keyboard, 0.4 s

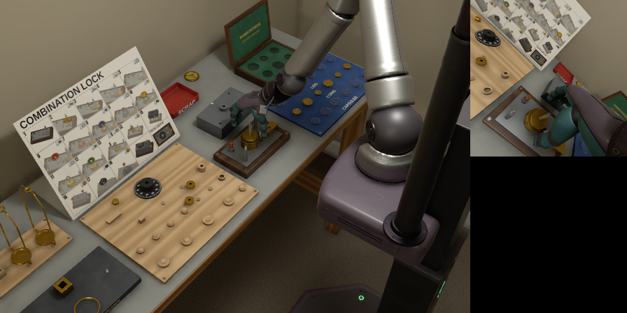R 46 1186 1280, 1 100 1, -85 1 52, 80, tips 15 -2 125, 21 93 125, 4 94 125, -13 95 122, -28 97 106. Base. Camera 1272, 0 71 70, 100 0 0

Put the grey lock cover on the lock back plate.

> a33 w61 k3 e2 l3 x14 thumb 0 10 1 index 0 -3 1 middle 0 -2 0 ring 0 -2 1 little 0 -3 2
